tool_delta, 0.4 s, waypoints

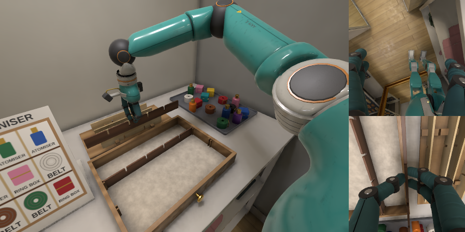R -155 344 470, -4 100 5, -63 -7 77, 0, tips 0 -9 145, 12 7 146, -12 6 146. L -143 269 -283, 0 100 0, -17 0 99, 126, tips 0 75 145, 12 -74 147, -12 -74 147. Base. Camera 1323, -1 58 81, 100 2 0

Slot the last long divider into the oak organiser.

R502336516500500498500t500523486i500483491m500482490 L500500500 B500500500
